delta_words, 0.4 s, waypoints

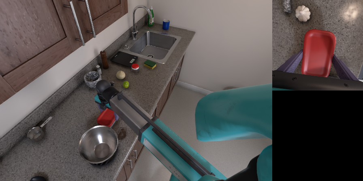R -181 809 532, -4 100 6, 89 6 -46, 97. Camera 875, -1 74 67, 100 2 0

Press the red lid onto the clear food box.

R left 1 down 4 away 1 tipnear 4 tipright 2 close 10
